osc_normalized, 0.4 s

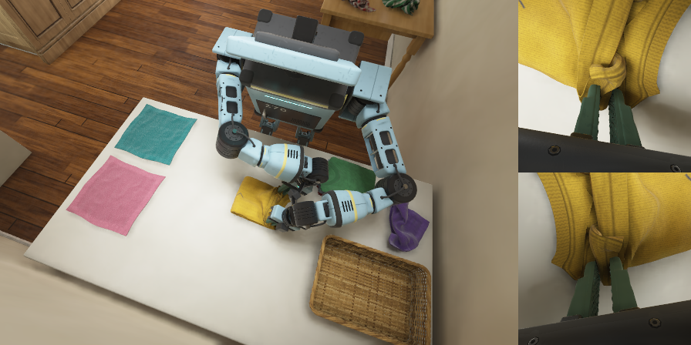R 377 76 44, 12 -44 -89, 0 -90 44, 13. L 514 67 44, -1 -44 -90, 1 90 -44, 12. Base. Camera 805 62 969, -45 -10 -88, -31 95 5

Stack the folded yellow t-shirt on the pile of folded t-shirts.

[0.000, 0.043, 0.024, 0.000, 0.000, 0.000, 0.45, 0.000, 0.045, 0.022, 0.000, 0.000, 0.000, 0.45, 0.000, 0.000, 0.000]
